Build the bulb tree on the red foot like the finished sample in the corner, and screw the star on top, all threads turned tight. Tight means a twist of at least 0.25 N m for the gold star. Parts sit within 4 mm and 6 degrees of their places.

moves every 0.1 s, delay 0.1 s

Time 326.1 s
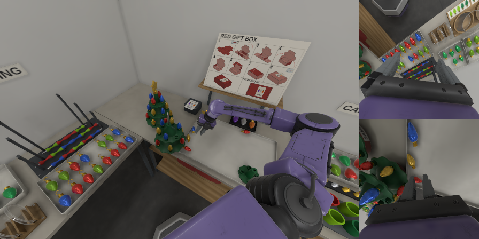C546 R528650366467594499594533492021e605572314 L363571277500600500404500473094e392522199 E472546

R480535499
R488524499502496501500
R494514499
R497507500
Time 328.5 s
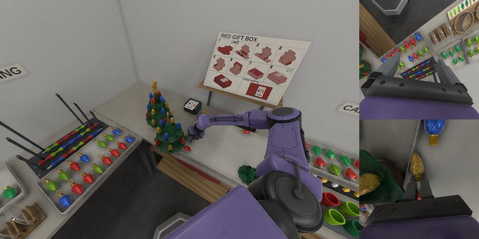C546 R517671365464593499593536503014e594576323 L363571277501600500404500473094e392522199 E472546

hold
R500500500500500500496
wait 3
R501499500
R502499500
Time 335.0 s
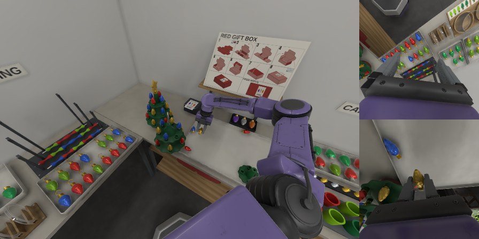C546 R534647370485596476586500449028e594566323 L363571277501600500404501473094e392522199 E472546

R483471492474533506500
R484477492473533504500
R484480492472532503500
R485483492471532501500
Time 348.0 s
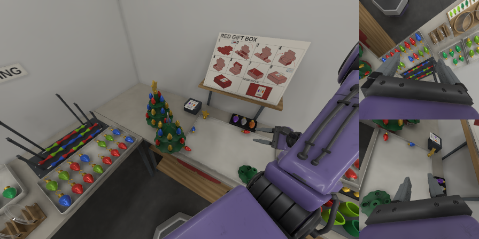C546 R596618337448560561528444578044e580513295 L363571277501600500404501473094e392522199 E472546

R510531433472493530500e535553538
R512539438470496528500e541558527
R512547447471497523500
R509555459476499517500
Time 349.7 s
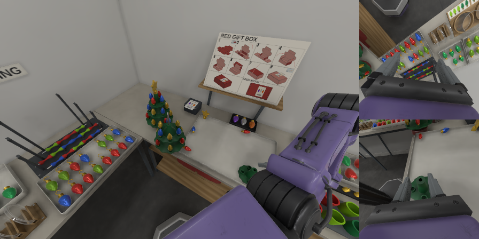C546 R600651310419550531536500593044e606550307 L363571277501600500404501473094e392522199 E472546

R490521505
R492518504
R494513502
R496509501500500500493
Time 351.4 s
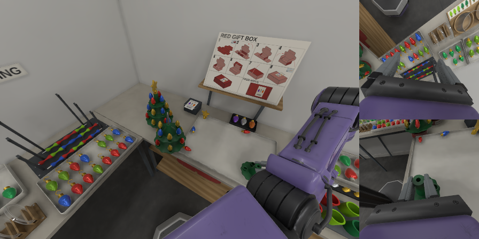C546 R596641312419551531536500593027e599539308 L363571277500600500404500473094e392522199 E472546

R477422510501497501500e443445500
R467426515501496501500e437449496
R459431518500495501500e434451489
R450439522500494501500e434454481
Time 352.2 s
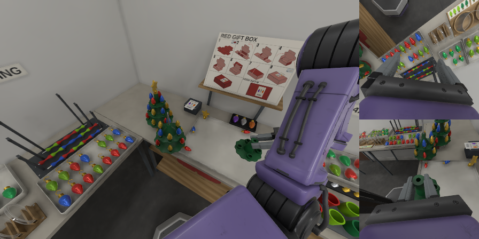C546 R575603322417551524528500596027e565513303 L363571277500600500404500473094e392522199 E472546

R431468533500492501500e448484470
R429472533500492501500e455487469
R428476532500492501500e460491471
R427479531500492501500e465495474
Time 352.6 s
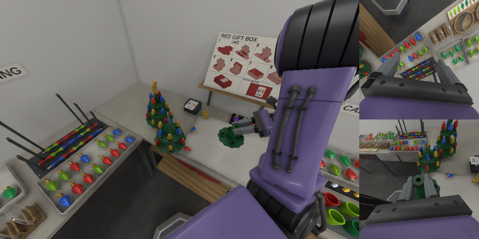C546 R552592333415550516518500598027e544507293 L363571277500600500404500473094e392522199 E472546

R426482531500492501500e468498479
R425484531500492500500e471500484
R424486531500492500500e474502489
R424487532500492501500e478504495
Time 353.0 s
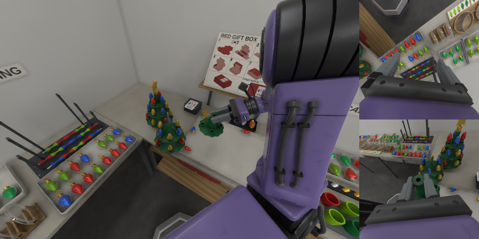C546 R530587343414550508510501600027e535506287 L363571277500600500404500473094e392522199 E472546

R424489533501492501500e484506501
R424491533501492501500e485508507
R424493533500492501500e485510512
R429495531500493501500e484513516
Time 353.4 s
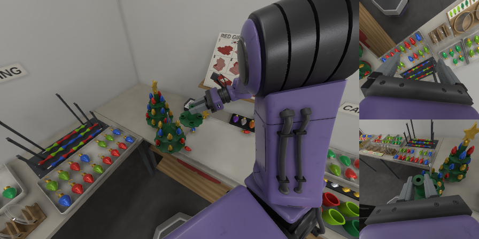C546 R507584352414551500501500600027e529508288 L363571277500600500404500473094e392522199 E472546

R436497528500494501500e484514517
R449499523500495501500e487513516
R462500517500496501500
R476502511
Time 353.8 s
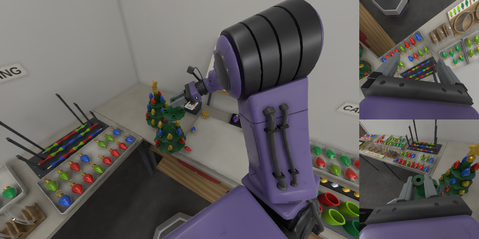C546 R489583361414550494494501600027e525512293 L363571277501600500404501473094e393522199 E472546

R487502506
R494502503
hold
hold
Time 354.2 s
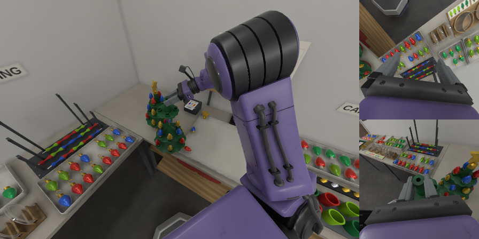C546 R484584363414550493492501600027e524514295 L363571277501600500404501473094e392522199 E472546

hold
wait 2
R501501499501499500500
R501503499
R501505499
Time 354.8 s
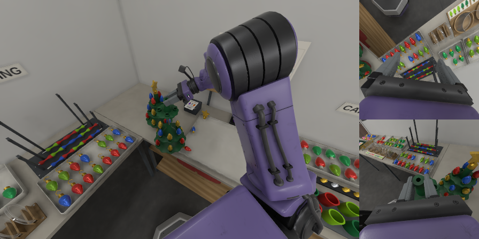C546 R484584363414550493492500600027e524514295 L363571277501600500404501473094e392522199 E472546

R500507500
R500507500
R500508500
R500508500
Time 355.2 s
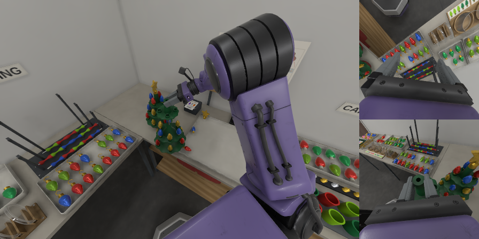C546 R484586363414550493491500600027e524514296 L363571277501600500404501473094e392522199 E472546

R500508500
R500507500
hold
hold
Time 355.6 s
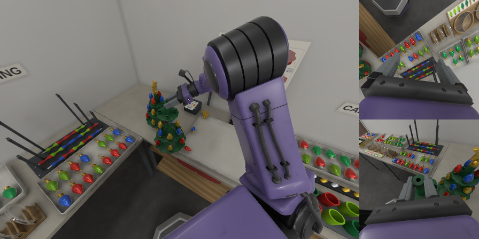C546 R484588363414550493491500600027e524515297 L363571277501600500404501473094e392522199 E472546

hold
hold
R501505499
R501511499499500499500e495505504
R501523499e493510509
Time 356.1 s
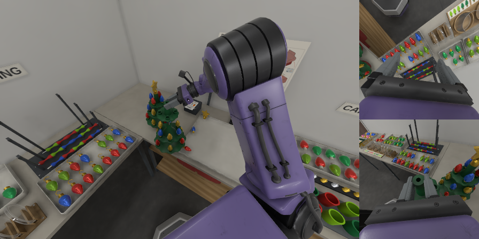C546 R484589363414550493491500600027e524516298 L363571277501600500404501473094e392522199 E472546

R500533500e491515514
R500541500e492518518
R500542500e493519519
R501536500e494516517
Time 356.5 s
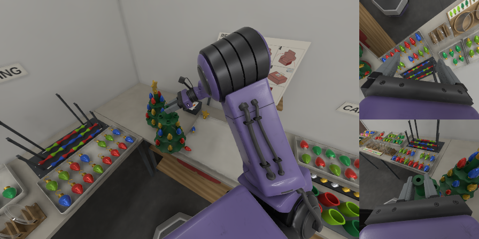C546 R484599363414550492491501600027e521520302 L363571277501600500404501473094e393522199 E472546

R501528499
R501518499
R500511499
hold
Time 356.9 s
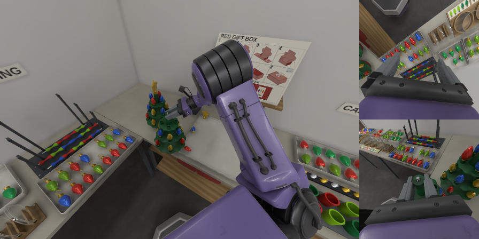C546 R484608363414550492491501600027e520524306 L363571277501600500404501473094e392522199 E472546

hold
hold
hold
hold
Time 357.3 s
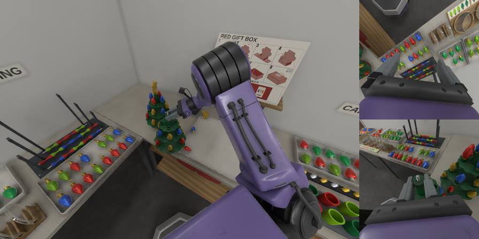C546 R484608363414550492491500600027e520524306 L363571277501600500404501473094e392522199 E472546

hold
hold
hold
hold
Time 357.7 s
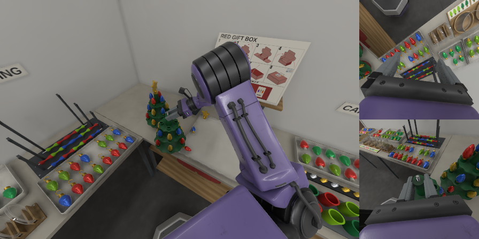C546 R484608363414550492491500600027e520524306 L363572277501600500404501473094e392522199 E472546

hold
hold
hold
hold
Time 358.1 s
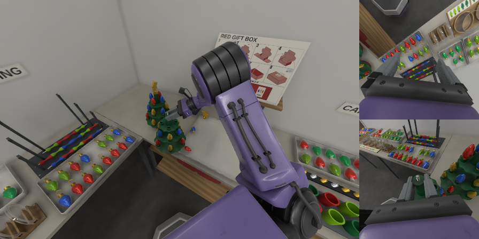C546 R484608363414550492491500600027e520524306 L363571277501600500404501473094e392522199 E472546

hold
hold
hold
hold
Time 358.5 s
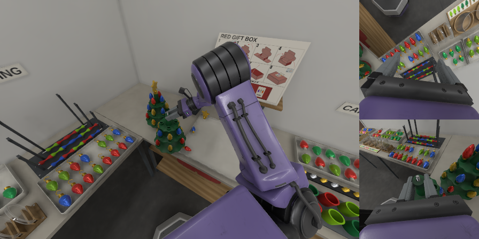C546 R484608363414550492491500600027e520524306 L363571277501600500404501473094e392522199 E472546

hold
hold
hold
hold
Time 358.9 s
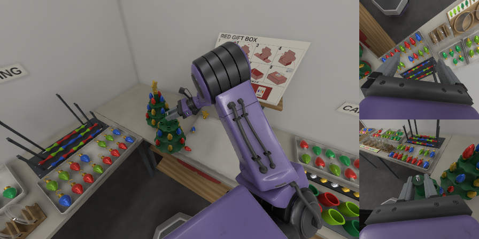C546 R484608363414550492491500600027e520524306 L363571277501600500404501473094e392522199 E472546

hold
hold
hold
R500500500500500500500
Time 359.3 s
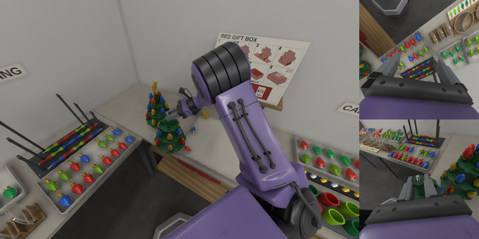C546 R484608363414550492491500600027e520524306 L363571277501600500404501473094e392522199 E472546

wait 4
R500500500500500500517
hold
hold
hold
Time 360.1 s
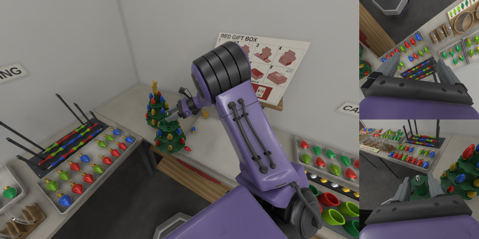C546 R484608363414550492491500600044e520524306 L363571277501600500404501473094e392522199 E472546

R503497500500500500496
R509491501
R519480502
R532464503499500499500e518481490
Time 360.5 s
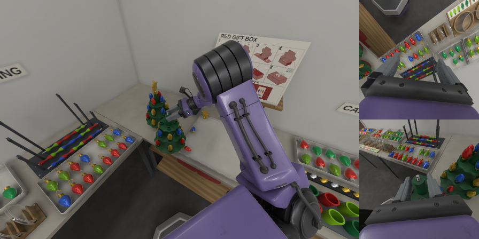C546 R486606363414550492491500600040e522523305 L363572277501600500404501473094e393522199 E472546

R544449503497501498500e525475485
R552438503494501497500e530472482
R555434502490503495500e534472480
R554433501484504491500e535475481
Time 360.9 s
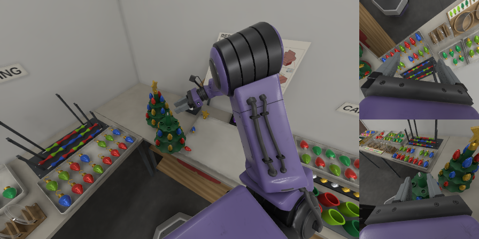C546 R498592364415552492492504600040e527517302 L363572277501600500404501473094e392522199 E472546

R550437499478505487500e533479483
R544443497473506482500e530485488
R536451494470506477500e525491494
R528461491469504473500e520496500
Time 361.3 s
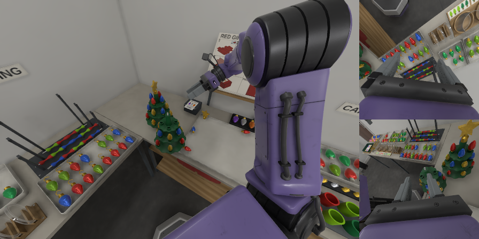C546 R514572363423561482501530595040e539509296 L363572277501600500404501473094e392522199 E472546

R518477487476504473500e504498497
R507501483490506475500
R498524482506509482500
R491542483519513493500e442501458
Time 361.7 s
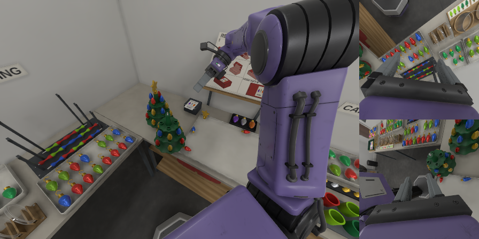C546 R518568359440576474517544588040e536508292 L363571277500600500404500473094e392522199 E472546

R489555487526517502500e448503458
R490564493529519508500e467501465
R493571499528520509500e492496480
R495577502525519509500e507497500
